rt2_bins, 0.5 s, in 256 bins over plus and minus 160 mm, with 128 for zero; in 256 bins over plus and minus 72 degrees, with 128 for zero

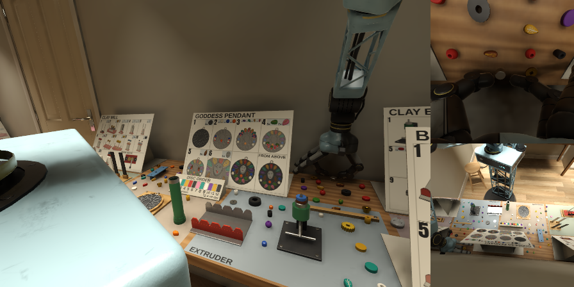R 896 119 799, 8 9 -99, -42 91 5, 27, tips 0 -26 157, 30 125 157, 0 24 160, -30 125 157. Camera 153 -163 1141, 59 77 -26, 78 -62 -8

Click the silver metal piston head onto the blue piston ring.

0 128 128 123 128 128 128 212 128 129 128 128 128 128 128 127 128 128 128 128
